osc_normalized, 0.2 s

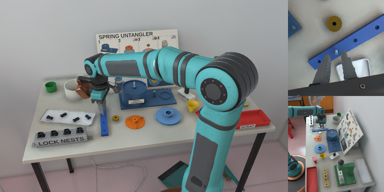R 524 212 47, 1 0 -100, -85 53 0, 22. Base. Camera -351 371 771, 74 -30 -60, -38 -93 0

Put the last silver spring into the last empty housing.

[-0.004, -0.001, -0.038, 0.000, 0.000, 0.000, 0.65, 0.000, 0.000, 0.000]
